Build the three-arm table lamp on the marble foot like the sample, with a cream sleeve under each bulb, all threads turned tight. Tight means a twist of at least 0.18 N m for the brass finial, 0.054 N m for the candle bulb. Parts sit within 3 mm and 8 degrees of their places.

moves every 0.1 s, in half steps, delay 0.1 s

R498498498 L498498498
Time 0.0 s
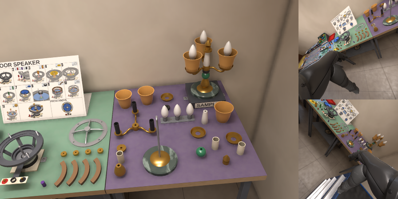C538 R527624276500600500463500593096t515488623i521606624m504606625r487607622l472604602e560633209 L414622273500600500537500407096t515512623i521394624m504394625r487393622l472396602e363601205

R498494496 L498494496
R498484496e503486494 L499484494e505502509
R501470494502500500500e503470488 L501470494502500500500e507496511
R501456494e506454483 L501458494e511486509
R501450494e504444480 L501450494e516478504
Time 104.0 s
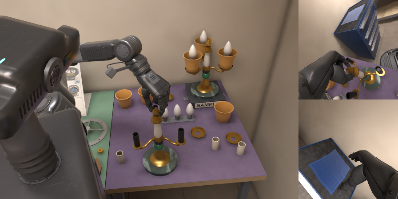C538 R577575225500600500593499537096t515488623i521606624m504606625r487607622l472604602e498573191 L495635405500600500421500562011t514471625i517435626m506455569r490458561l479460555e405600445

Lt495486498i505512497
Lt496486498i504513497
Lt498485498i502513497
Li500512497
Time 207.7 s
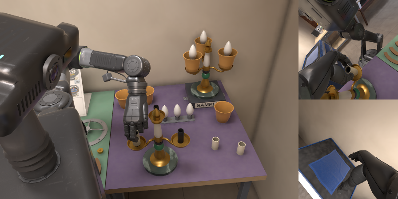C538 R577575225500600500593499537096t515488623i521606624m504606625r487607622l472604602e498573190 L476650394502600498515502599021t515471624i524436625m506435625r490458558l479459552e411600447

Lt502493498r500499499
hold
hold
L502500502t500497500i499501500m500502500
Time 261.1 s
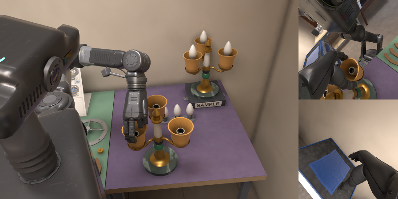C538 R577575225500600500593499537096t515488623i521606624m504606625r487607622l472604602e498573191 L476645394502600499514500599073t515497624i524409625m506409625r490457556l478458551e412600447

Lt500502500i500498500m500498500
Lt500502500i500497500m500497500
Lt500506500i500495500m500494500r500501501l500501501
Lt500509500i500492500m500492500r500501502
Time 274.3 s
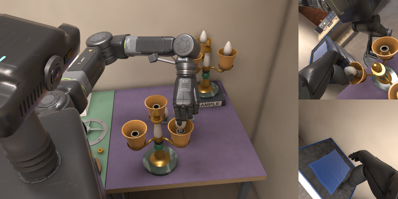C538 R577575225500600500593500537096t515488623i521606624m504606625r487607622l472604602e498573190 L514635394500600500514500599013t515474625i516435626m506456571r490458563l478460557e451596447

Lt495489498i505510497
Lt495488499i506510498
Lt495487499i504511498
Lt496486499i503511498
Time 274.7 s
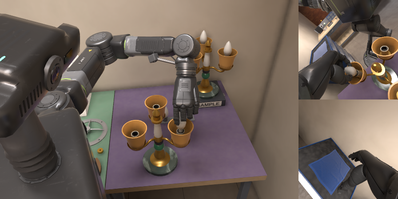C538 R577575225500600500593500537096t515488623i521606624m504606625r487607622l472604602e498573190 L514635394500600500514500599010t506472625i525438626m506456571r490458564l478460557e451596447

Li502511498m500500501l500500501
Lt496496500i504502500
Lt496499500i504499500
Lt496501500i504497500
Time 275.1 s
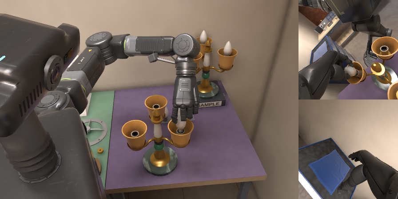C538 R577575225500600500593500537096t515488623i521606624m504606625r487607622l472604602e498573190 L514635394500600500514500599005t499469625i530441626m506456572r490458564l478460558e451596447

Lt499503500i502496500
Lt505506500i495493500
Lt513508500i487491500
Lt517508499i484493500
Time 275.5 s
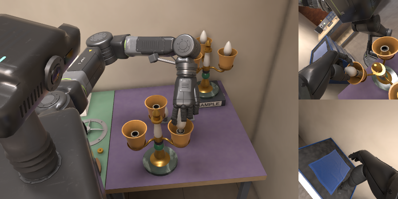C538 R577575225500600500593500537096t515488623i521606624m504606625r487607622l472604602e498573190 L514635394500600500514500599014t503473625i526433626m506456572r490458564l478460558e451596447

Lt513503499i488498500
L500500502t507497499i494504499
Lt503491499i500510499
Lt501489498i501512498
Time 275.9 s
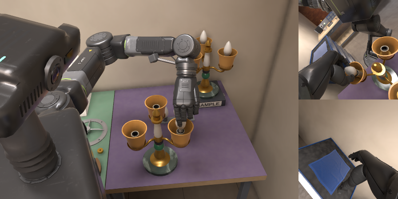C538 R577575225500600500593500537096t515488623i521606624m504606625r487607622l472604602e498573190 L514635394500600500514500599016t516475625i515433625m506456572r490458564l478460558e451596447

Lt499490498
Lt497490498i502510497
Lt496490498i504510497
Lt495489498i505510497
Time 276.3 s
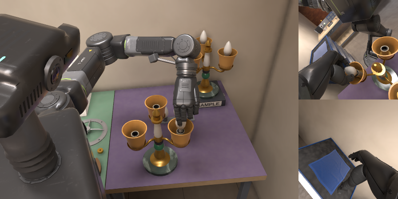C538 R577575225500600500593500537096t515488623i521606624m504606625r487607622l472604602e498573190 L514635394500600500514500599015t514475625i516434625m506456572r490458564l478460558e451596447

Lt495488499i506511498
Lt495486499i505512498
Lt496485499i504512498
Lt498485498i502513497
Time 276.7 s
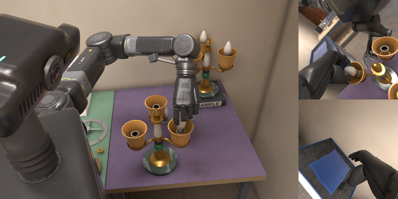C538 R577575225500600500593500537096t515488623i521606624m504606625r487607622l472604602e498573190 L514635394500600500514500599011t504472625i526437626m506456572r490458564l478460558e451596447

hold
Lt497497500i503502500
Lt496500500i504499500
Lt498501500i504497500
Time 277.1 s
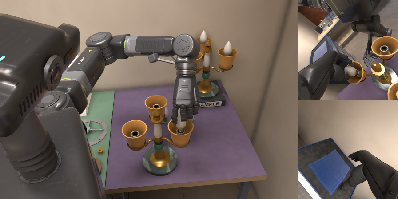C538 R577575225500600500593500537096t515488623i521606624m504606625r487607622l472604602e498573190 L514635394500600500514500599006t498469625i531440626m506456572r490458564l478460558e451596447

Lt503504500i499494500
Lt510508500i490492500
L498500502t516508500i484492500
Lt515506500i485495500
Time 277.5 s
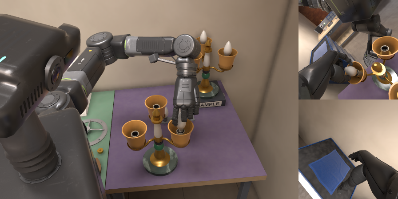C538 R577575225500600500593500537096t515488623i521606624m504606625r487607622l472604602e498573190 L514635394500600500514500599017t507475625i523432626m506456572r490458564l478460558e451596447

Lt510499499i492502499
Lt505493499i498508499
Lt501489498i501512498
Lt498489498i501510498
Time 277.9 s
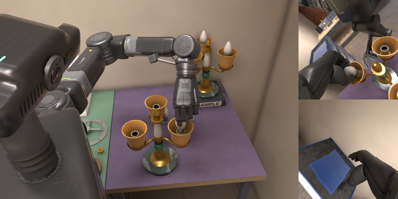C538 R577575225500600500593500537096t515488623i521606624m504606625r487607622l472604602e498573190 L514635394500600500514500599015t517475625i515434625m506456572r490458564l478460558e451596447

hold
Lt497490498i503509498
Lt496489498i505510497
Lt495488498i506510497
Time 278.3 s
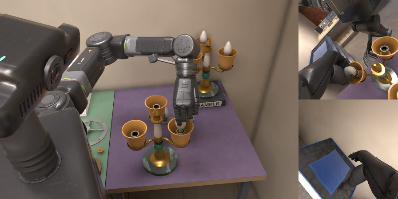C538 R577575225500600500593500537096t515488623i521606624m504606625r487607622l472604602e498573190 L514635394500600500514500599014t513474625i518435625m506456572r490458564l478460558e451596447

Lt495487499i505511498
Lt496486499i504511498
Lt498486499i503512498
Lt499486499
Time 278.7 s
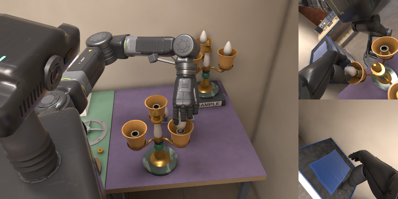C538 R577575225500600500593500537096t515488623i521606624m504606625r487607622l472604602e498573190 L514635394500600500514500599007t503470625i527440626m506456572r490458564l478460558e451596447

Lt497496500i503502500
Lt496500500i504499500
Lt496501500i504497500
Lt500503500i501495500
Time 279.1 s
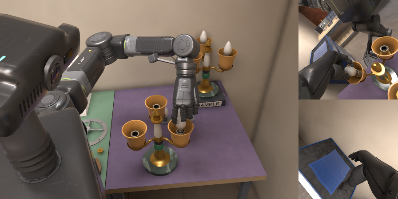C538 R577575225500600500593500537096t515488623i521606624m504606625r487607622l472604602e498573190 L514635394500600500514500599006t497469625i532440626m506456572r490458564l478460558e451596447

Lt507507500i494492500
Lt515509500i487491500
Lt517507499i484494500
Lt512502499i489499500
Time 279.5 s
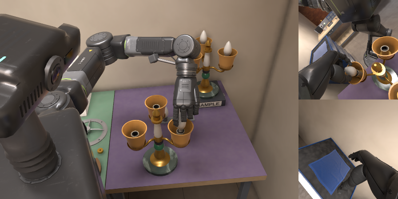C538 R577575225500600500593500537096t515488623i521606624m504606625r487607622l472604602e498573190 L514635394500600500514500599018t511477625i520431626m506456572r490458564l478460558e451596447

Lt506496499i496505499
Lt502490499i500510499
Lt500489498i501511498
Lt498491498i501510498
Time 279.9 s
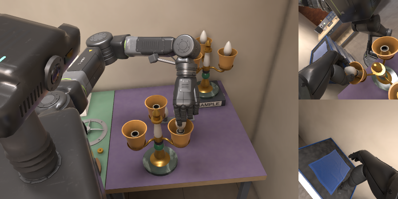C538 R577575225500600500593500537096t515488623i521606624m504606625r487607622l472604602e498573190 L514635394500600500514500599014t516474625i515434626m506456572r490458564l478460558e451596447

Lt497491498i502509497
Lt496490498i504510497
Lt495489498i506510497
Lt495488499i506511498
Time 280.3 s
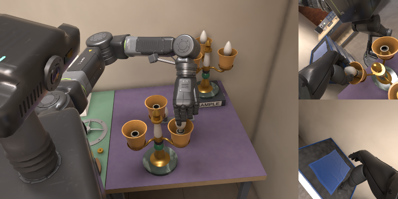C538 R577575225500600500593500537096t515488623i521606624m504606625r487607622l472604602e498573190 L514635394500600500514500599013t512474625i519435625m506456572r490458564l478460558e451596447

Lt495487499i505511498
Lt497486499i504512498
Lt499486498i502512497
Lt501487499
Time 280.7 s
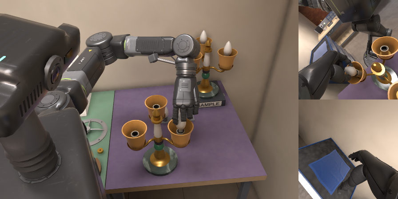C538 R577575225500600500593500537096t515488623i521606624m504606625r487607622l472604602e498573190 L514635394500600500514500599006t501470625i528441625m506456572r490458564l478460558e451596447

Lt497498500i503500500
Lt496501500i504497500
Lt498502500i503496500
Lt504505500i497493500
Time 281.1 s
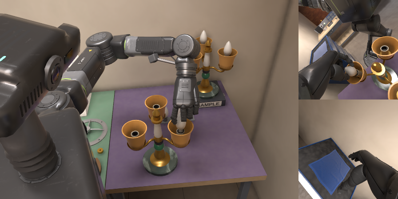C538 R577575225500600500593500537096t515488623i521606624m504606625r487607622l472604602e498573190 L514635394500600500514500599007t497470625i533439625m506456572r490458564l478460558e451596447

L500500502t512508500i489492500
Lt517508500i484493500
Lt515504499i487497500
Lt508498499i493502500
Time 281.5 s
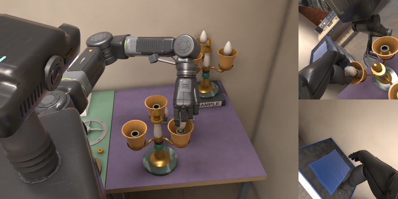C538 R577575225500600500593500537096t515488623i521606624m504606625r487607622l472604602e498573190 L514635394500600500514500599019t514477625i517431625m506456572r490458564l478460558e451596447

Lt503492499i498508499
Lt501489499i501511499
Lt499490499i502511498
Lt498490498
